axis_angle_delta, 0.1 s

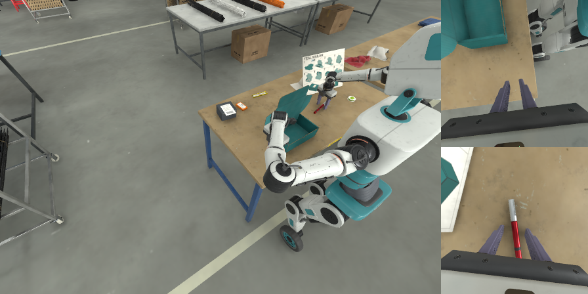R 528 -430 799, -2 -21 -98, -100 8 1, 59. L 338 294 926, 0 -14 -99, -100 0 0, 26. Base. Camera -32 857 1721, 53 -33 -78, -53 -85 -1

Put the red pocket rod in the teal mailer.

right position: -0.2 0.7 3.9; rotation: 0.01 -0.03 1.00 5.6
left position: 0.0 0.0 0.0
base: 0.0 0.0 0.0
